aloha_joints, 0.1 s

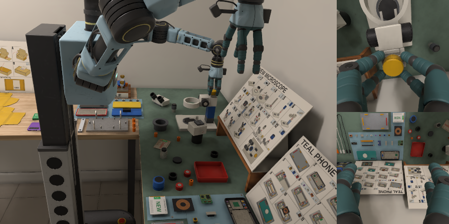R joints 160 44 -140 74 -50 110 106, 442 -358 1341, 0 0 -100, 0 100 0, 112, tips 19 -66 131, 19 66 131, -19 66 131, -19 -66 131. L joints 91 35 -99 64 -86 82 110, 594 252 997, 1 1 -100, 16 99 2, 24, tips 18 20 131, 19 -20 131, -19 -20 131, -19 21 131. Torso joints 765. Base. Camera 169 -1008 1530, 14 88 -46, 99 -12 7
[1.594, 0.613, -1.733, 1.124, -1.508, 1.436, 1.918, 0.22, 0.018, 0.020, 0.131, 0.019, -0.020, 0.131, -0.019, -0.020, 0.131, -0.019, 0.021, 0.131, 2.791, 0.764, -2.445, 1.289, -0.867, 1.913, 1.843, 1.00, 0.019, -0.066, 0.131, 0.019, 0.066, 0.131, -0.019, 0.066, 0.131, -0.019, -0.066, 0.131, 0.765, 0.000, 0.000, 0.000]

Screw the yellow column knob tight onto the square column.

[1.595, 0.616, -1.733, 1.129, -1.507, 1.433, 2.556, 0.22, 0.018, 0.021, 0.131, 0.019, -0.020, 0.131, -0.019, -0.021, 0.131, -0.019, 0.021, 0.131, 2.791, 0.764, -2.445, 1.289, -0.867, 1.913, 1.843, 1.00, 0.019, -0.066, 0.131, 0.019, 0.066, 0.131, -0.019, 0.066, 0.131, -0.019, -0.066, 0.131, 0.765, 0.000, 0.000, 0.000]
